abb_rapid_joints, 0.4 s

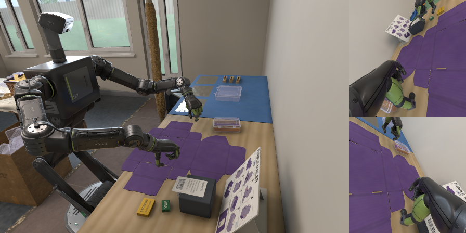R joints 75 41 -86 75 95 -37 -26, 620 -168 83, 15 7 -99, 63 76 14, 35, tips 15 12 114, 15 82 115, 6 43 74, -10 40 66, -21 39 60. L joints 48 28 -28 68 66 -66 -42, 631 207 79, 15 -6 -99, -62 77 -15, 35, tips 16 -11 113, 15 -80 111, 6 -44 74, -10 -40 66, -21 -39 60. Torso joints 419. Base. Camera 904 -820 658, -31 83 -46, 95 31 -8
T_ROB_R: MoveAbsJ [74.8,41.5,-86.4,74.8,95.2,-36.8,-26.1], vmax, fine, tool0;
T_ROB_R: g_MoveTo 35.5;
T_ROB_R: Set_thumb [15.2,12.1,113.8];
T_ROB_R: Set_index [15.2,81.7,114.8];
T_ROB_R: Set_middle [5.9,43.4,74.4];
T_ROB_R: Set_ring [-10.0,40.0,65.8];
T_ROB_R: Set_little [-21.5,39.2,59.7];
T_ROB_L: MoveAbsJ [48.0,28.3,-28.4,68.5,66.3,-66.2,-41.9], vmax, fine, tool0;
T_ROB_L: g_MoveTo 35.5;
T_ROB_L: Set_thumb [15.8,-11.4,113.3];
T_ROB_L: Set_index [15.5,-80.1,111.1];
T_ROB_L: Set_middle [6.3,-43.7,74.5];
T_ROB_L: Set_ring [-9.6,-40.3,66.1];
T_ROB_L: Set_little [-21.5,-39.0,59.6];
Set_torso [419.1];
Set_base [0.0,0.0,0.0];

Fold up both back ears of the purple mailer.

T_ROB_R: MoveAbsJ [66.0,33.2,-76.3,55.0,109.4,-42.5,-60.5], vmax, fine, tool0;
T_ROB_R: g_MoveTo 29.1;
T_ROB_R: Set_thumb [15.7,16.6,106.9];
T_ROB_R: Set_index [15.9,76.5,107.8];
T_ROB_R: Set_middle [6.9,43.4,74.4];
T_ROB_R: Set_ring [-10.0,40.0,66.6];
T_ROB_R: Set_little [-20.8,39.0,59.4];
T_ROB_L: MoveAbsJ [50.7,21.6,-29.0,51.2,72.4,-63.5,-64.4], vmax, fine, tool0;
T_ROB_L: g_MoveTo 25.0;
T_ROB_L: Set_thumb [16.2,-21.0,107.8];
T_ROB_L: Set_index [16.8,-72.2,106.2];
T_ROB_L: Set_middle [6.3,-43.7,72.5];
T_ROB_L: Set_ring [-9.6,-40.3,64.6];
T_ROB_L: Set_little [-21.4,-39.0,58.6];
